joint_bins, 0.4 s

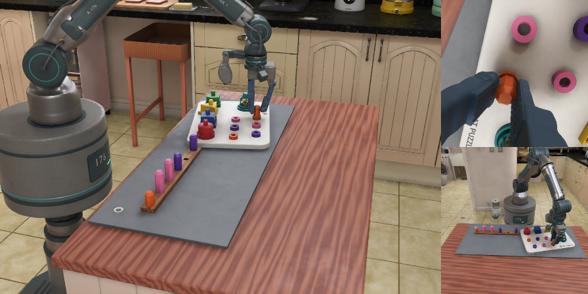R joints -18 40 89 0 52 -82, 605 187 60, -1 0 -100, -99 -16 2, 19. Torso joints 163. Base. Camera 858 -1307 669, -21 87 -44, 97 23 0

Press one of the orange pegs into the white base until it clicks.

128 127 129 128 127 128 95 128 128 128 128
